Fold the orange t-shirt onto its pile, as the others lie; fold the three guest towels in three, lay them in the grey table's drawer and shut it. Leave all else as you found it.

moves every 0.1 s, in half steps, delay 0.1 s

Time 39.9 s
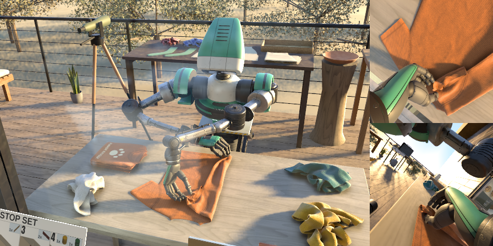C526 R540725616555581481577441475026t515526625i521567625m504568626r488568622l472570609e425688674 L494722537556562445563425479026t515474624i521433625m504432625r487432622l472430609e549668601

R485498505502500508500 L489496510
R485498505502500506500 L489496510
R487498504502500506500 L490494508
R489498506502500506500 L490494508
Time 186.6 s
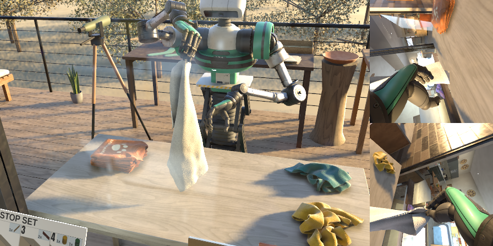C526 R500588559476584451571480432000t515539625i522553626m504546624r488547622l472549610e455585665 L530676589499558419600504502050t515486624i521421625m504421625r488420622l473418609e630668659

R521498495500516500500 L480500509494486494500
R523498492500518500500 L480500509494484494500
R521500493500518500500 L479500507494486496500
R521500493500518500500 L480502504496486499500
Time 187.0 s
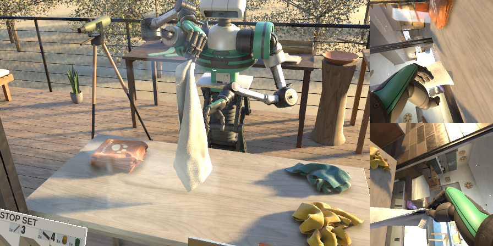C526 R504588558470584454562480424000t515541625i522553626m505542622r488547622l472549610e459582663 L527676590511554417599500513050t515486624i521421625m504421625r488420622l473418609e621673661

R521498493500518500500 L480502503496488499500
R521498495500516500500 L480502503496488499500
R520498496498516501500 L483504499496488499500
R517498494498516501500 L483504499497488499500
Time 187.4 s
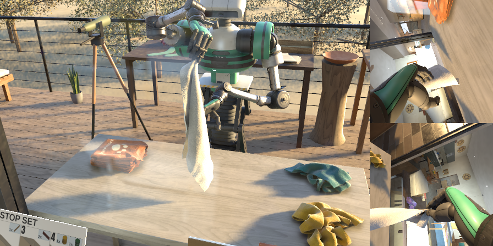C526 R509588556464584459550480416000t515541625i522553626m505542622r488547622l472549610e466579660 L522677591520551417597500523050t515486624i521421625m504421625r488420622l473418609e611677664

R515498495498514501500 L483506499497490499500
R515500495500512500500 L484506497497490499500
R513500496500512500500 L485506494497492499500
R513498496500512500500 L486506496497492499500e484496489
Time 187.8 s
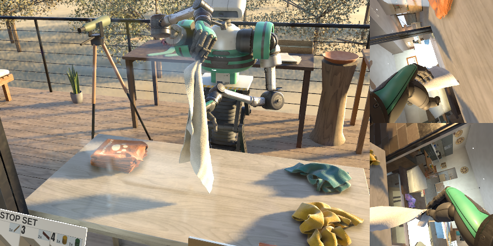C526 R512588555460584462542480411000t515541625i522553627m505542622r488547622l472549610e472578659 L519678590526550417595499530050t515486624i521421625m504421625r488420622l473418609e604678665

R514498497500512500500 L486506496498492501500e488494483
R512498498500510500500 L488504496496492501500e488494483
R512500498500508500500 L488506496497494499500e488496483
R509498497500508500500 L490506495497494499500e490494482
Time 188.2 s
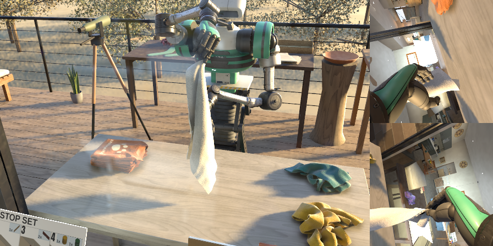C526 R514588555458584466535480408000t514541625i522553627m505542622r488547622l472549610e477577658 L517680589531548418593500536050t515486624i521421625m504421625r488420622l473418609e601676661

R509500497501508502500 L490504495e492494484
R508498497500508500500 L494504494500496500500e493494485
R508500497500506500500 L494502496500496500500e490496491
R506498498498506501500 L494502496498496501500e490498495
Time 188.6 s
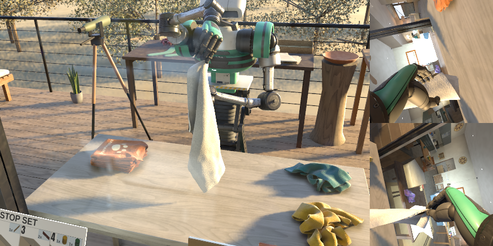C526 R516588554456584468530480407000t514541625i522553627m505542622r488547622l472549610e481576657 L515681588534547419592500539050t515486624i521421625m504421625r488420622l473418609e599675658

L495502497498496501500
R503498501500502500500 L496502499
R502498499500502500500
hold
